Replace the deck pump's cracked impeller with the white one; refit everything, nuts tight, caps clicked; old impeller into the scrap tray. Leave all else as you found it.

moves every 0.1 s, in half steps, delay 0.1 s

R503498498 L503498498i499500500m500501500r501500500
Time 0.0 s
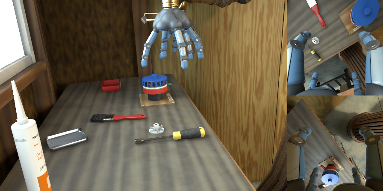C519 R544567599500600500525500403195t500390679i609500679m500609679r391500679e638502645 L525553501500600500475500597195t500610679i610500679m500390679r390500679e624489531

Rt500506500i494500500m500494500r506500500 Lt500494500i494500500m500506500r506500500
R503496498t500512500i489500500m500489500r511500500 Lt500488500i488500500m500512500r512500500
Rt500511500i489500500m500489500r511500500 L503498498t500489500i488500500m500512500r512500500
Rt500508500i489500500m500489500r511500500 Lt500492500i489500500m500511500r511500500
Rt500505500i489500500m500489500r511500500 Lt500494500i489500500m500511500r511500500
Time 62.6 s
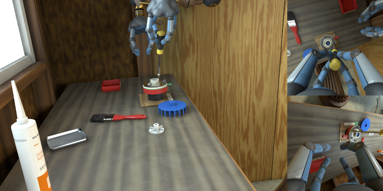C519 R494561603503591458435470430053t500464678i537500679m500536679r464500679e596502651 L515541552487597522452474584025t500522678i521500677m500477677r479500677e555477436

L488492531490436480500e499482587
L488494528491422481500e502484588
L491496524489426485500e507488587
L493496520489468491500e507486581
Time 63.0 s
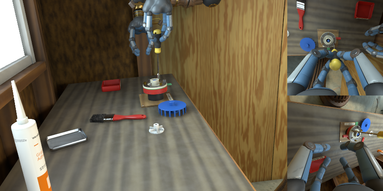C519 R494561603503591458435470431053t500464678i537500679m500536679r464500679e596502651 L512540558494599508414491550025t500522678i521500677m500477677r479500677e555473454

L493498518488516497500
L494498512490552500500
L499498508493564500500
L501498502497530500500
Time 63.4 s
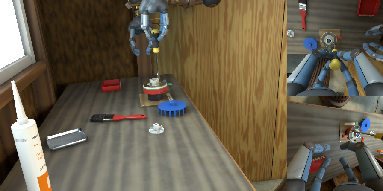C519 R494561603503591458435470430053t500464678i537500679m500536679r464500679e596503651 L511540561498600501432498573025t500522678i521500677m500477677r479500677e557471465

L505500496501490502500
L504500495501482502500
hold
hold
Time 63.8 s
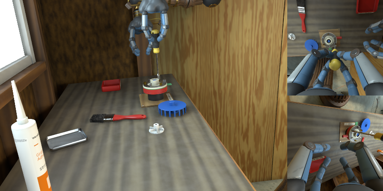C519 R494561603503591458435470430053t500464678i537500679m500536679r464500679e596503651 L511540561498600500427498569025t500522678i522500677m500477677r479500677e557471465

hold
hold
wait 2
L503500498
L503502498501494502500t500478486m501528483
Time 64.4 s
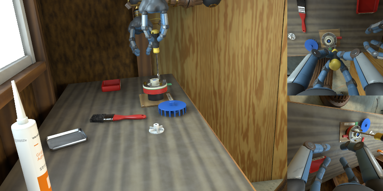C519 R494561603503591458435470431053t500464678i537500679m500536679r464500679e596503651 L511540561498600500427498569025t500522678i522500677m500477677r479500677e557471465

L504502499501460502500e502498516
L504500499500424500500
L503498498500408500500
L503498498501404502500e503502515
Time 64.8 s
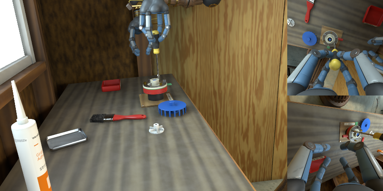C519 R494561603503591458435469431053t500464678i537500679m500536679r464500679e596502651 L511541561498600499404498528025t500522677i522500677m500477677r479500677e558472466

L503498498501404502500
L503496498500404500500
L503496498500404500500
L503496498501406502500e505506516
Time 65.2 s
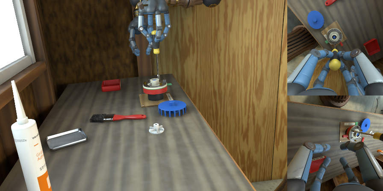C519 R494561603503591458435470431053t500464678i537500679m500536679r464500679e596503651 L511541561499600498410498456025t500522677i522500677m500477677r479500677e558473468

L503498498501406502500
L503498498500404500500e505504521
L503498498500404500500
L503496498500406500500e503500518
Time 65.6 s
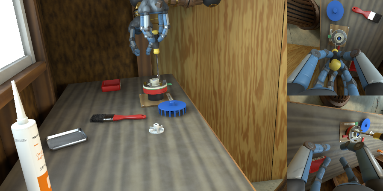C519 R494561603503591458435470431053t500464678i537500679m500536679r464500679e596502651 L511541561500600498463498407025t500522677i522500677m500476677r479500677e559475469

L503496498500406500500
L503496498498404501500
L505498496500404500500
L505498496500406500500e504506509
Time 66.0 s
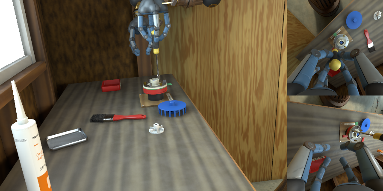C519 R494561603503591458435470431053t500464678i537500679m500536679r464500679e596502651 L511541561502600499534498406025t500522677i522500677m500476677r479500677e559477469

L505498496500406500500
L503498498500404500500
L503498498500404500500e504508509
L503498498500406500500
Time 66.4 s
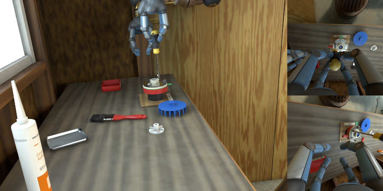C519 R494561603503591458435470431053t500464678i537500679m500536679r464500679e596502651 L511541561503600500588498453025t500522677i522500677m500476677r479500677e559478468

L505498496500408500500
L505498496500408500500
L503498498500408500500
L503498498500406500500
